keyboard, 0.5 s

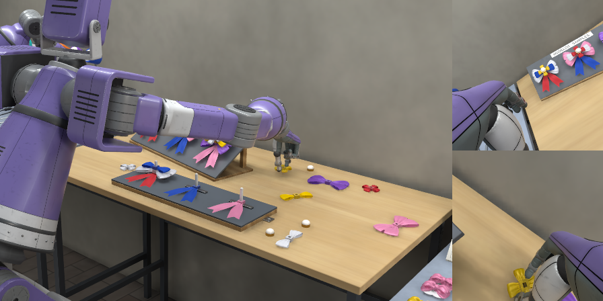R 197 660 1838, 0 100 0, 62 0 78, 14, tips 15 26 125, 15 65 125, 7 44 72, -10 40 64. L -485 440 1932, 0 100 0, -62 0 -79, 96, tips 15 12 123, 21 -106 124, 4 -106 125, -13 -107 122. Base. Camera 690, 1 32 95, 100 -3 0

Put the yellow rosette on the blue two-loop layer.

R> a46 r94 s8 q5 x3
